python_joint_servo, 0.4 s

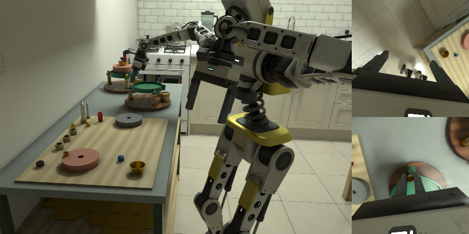R joints 58 110 -80 81 -74 50 -4, 273 -702 147, 33 -17 -93, -47 -88 0, 18. L joints 130 67 -107 123 97 -91 -114, 395 281 311, 30 6 -95, 21 -98 0, 110. Torso joints 444. Base. Camera 776 880 575, -41 -83 -37, -90 44 2
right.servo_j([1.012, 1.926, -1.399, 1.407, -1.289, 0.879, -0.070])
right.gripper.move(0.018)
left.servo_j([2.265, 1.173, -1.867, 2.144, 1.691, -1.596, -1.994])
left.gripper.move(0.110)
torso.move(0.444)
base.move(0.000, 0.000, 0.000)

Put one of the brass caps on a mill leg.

right.servo_j([0.998, 1.860, -1.411, 1.341, -1.287, 0.855, -0.077])
right.gripper.move(0.000)
left.servo_j([2.264, 1.172, -1.867, 2.144, 1.691, -1.596, -1.994])
